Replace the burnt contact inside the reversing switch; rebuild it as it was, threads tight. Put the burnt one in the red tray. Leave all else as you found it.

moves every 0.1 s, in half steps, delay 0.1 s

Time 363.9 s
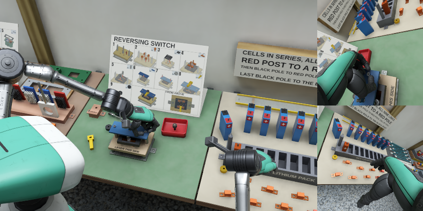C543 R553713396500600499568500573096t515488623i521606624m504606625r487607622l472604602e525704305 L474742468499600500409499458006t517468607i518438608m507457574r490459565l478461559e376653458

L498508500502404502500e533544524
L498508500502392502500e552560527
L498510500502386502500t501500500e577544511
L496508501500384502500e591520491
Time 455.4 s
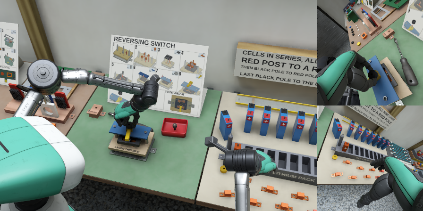C543 R553713396500600499568500573096t515488623i521606624m504606625r487607622l472604602e525704305 L458733472500600501595501469011t516472625i517437626m507455563r490457556l478458551e402663458

hold
L500500502500500500500
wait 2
Lt507476492
L500500502t505483495i501516495
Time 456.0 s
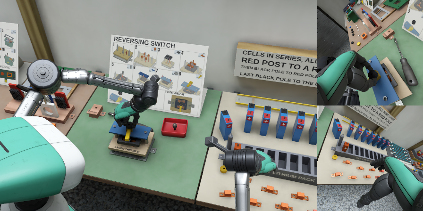C543 R553713396500600499568500573096t515488623i521606624m504606625r487607622l472604602e525704305 L458733472500600502595501469011t516472625i517437626m507455563r490457556l478458551e402663458

L500500502498500500500t501495499i500505499
L502498502496500499500t499501500i500499500
Lt499501500i501499500
Lt500502500i501499500
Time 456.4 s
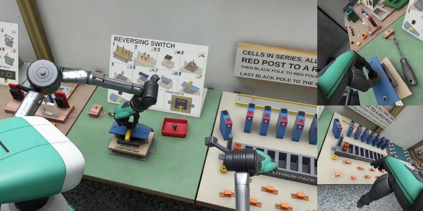C543 R553713396500600499568500573096t515488623i521606624m504606625r487607622l472604602e525704305 L458733472500600501595501469012t516473625i516436626m507455563r490457556l478458551e402663458

Lt501502500i501498500
Lt500505500i500495500m500501502r500501502l500501501
Lt500503500m500502506r500502504l500501504
Li499497500m500502507r500501503l501502504
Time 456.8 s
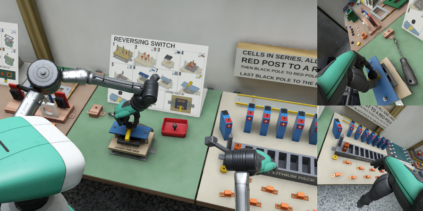C543 R553713396500600499568501573096t515488623i521606624m504606625r487607622l472604602e525704305 L458733473500600500595500469016t516475625i517433626m507455563r490457556l478459551e402663458

Lt500500499m500501507r500501506l501500504
Li499500499m500500505l500500502
Lt500499500r500501504l500500502
L498498498i499500500m500499502l500500502
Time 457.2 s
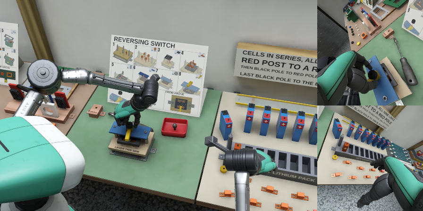C543 R553713396500600499568501573096t515488623i521606624m504606625r487607622l472604602e525704305 L458733473500600500595500469019t515477624i516430626m507457572r490459563l478460556e402663458

L498500486r500500502
L496502473l500500502
L496502465
L496504465e502484490
